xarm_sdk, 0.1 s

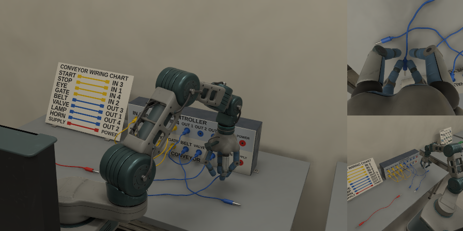R 505 -319 887, -1 0 -100, 91 42 -1, 27, tips 0 -27 158, 27 0 157, 0 19 160, -19 0 160. Base. Camera -749 -604 1625, 86 33 -38, 37 -93 5
arm.set_servo_cartesian([504.8, -319.1, 886.7, -179.7, -0.4, 115.0])
arm.set_gripper_position(141)
arm.move_thumb(0.0, -26.5, 157.8)
arm.move_index(26.7, 0.0, 157.4)
arm.move_middle(0.0, 19.0, 159.7)
arm.move_ring(-18.6, 0.0, 159.9)
base.move(0.0, 0.0, 0.0)

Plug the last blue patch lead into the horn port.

arm.set_servo_cartesian([548.0, -304.6, 885.6, -179.7, -0.4, 128.0])
arm.set_gripper_position(63)
arm.move_thumb(0.0, -27.2, 157.9)
arm.move_index(26.6, 0.0, 157.5)
arm.move_middle(0.0, 4.6, 153.0)
arm.move_ring(-4.8, 0.0, 153.8)
base.move(0.1, 0.0, 0.0)
